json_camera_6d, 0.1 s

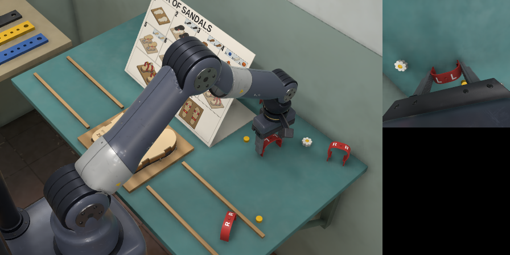R 222 46 1503, 0 67 75, -85 40 -36, 67. Base. Camera 1176, 0 -67 -75
{"arm": {"position": [0.222, 0.046, 1.503], "rotation": [0.535, 0.631, -0.562, -0.845, 0.398, -0.357], "gripper": 0.067}, "base": [0.000, 0.000, 0.000]}

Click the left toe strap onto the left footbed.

{"arm": {"position": [0.222, 0.043, 1.500], "rotation": [0.535, 0.632, -0.561, -0.845, 0.400, -0.355], "gripper": 0.057}, "base": [0.000, 0.000, 0.000]}
